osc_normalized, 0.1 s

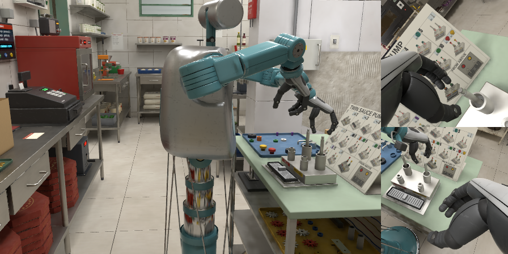R 258 -323 334, -35 43 -83, 94 13 -33, 40, tips 15 19 125, 21 74 125, 4 74 125. L 475 -103 203, 1 0 -100, -98 19 -1, 41, tips 15 -19 124, 24 -74 125, 6 -75 125. Base. Camera -53 -1414 529, 1 97 -23, 100 -1 0

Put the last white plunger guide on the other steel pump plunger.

[0.000, 0.000, 0.000, 0.000, 0.000, 0.000, 0.16, 0.000, 0.000, 0.000, 0.000, 0.000, 0.000, 0.000, 0.000, 0.000, 0.004, 0.141, 0.023, -0.002, -0.005, 0.048, 0.15, 0.000, 0.000, 0.000, 0.000, 0.000, 0.000, 0.000, 0.000, 0.000, 0.000, 0.000, 0.000]
